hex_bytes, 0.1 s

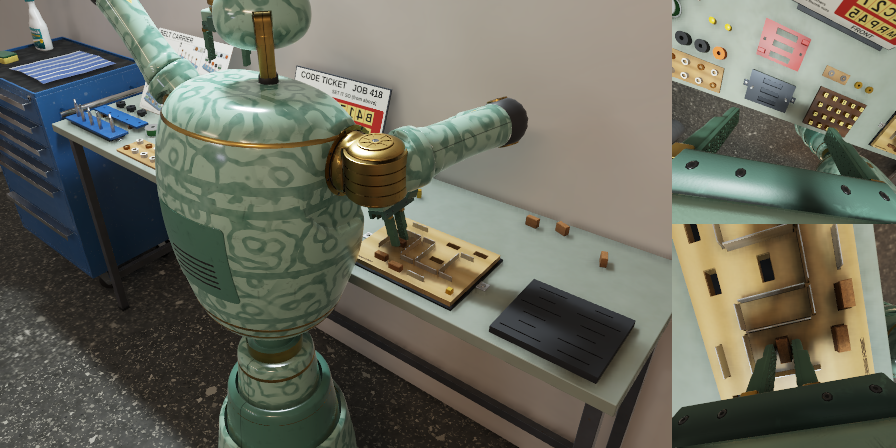R 121 777 1150, 21 96 -18, -66 1 -75, 22. L -295 458 1538, 0 100 0, 84 0 -54, 110. Base. Camera 1692, -2 54 84, 100 3 0

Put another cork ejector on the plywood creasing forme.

8067FD7E1800800800CCF800800800800800800000800800800
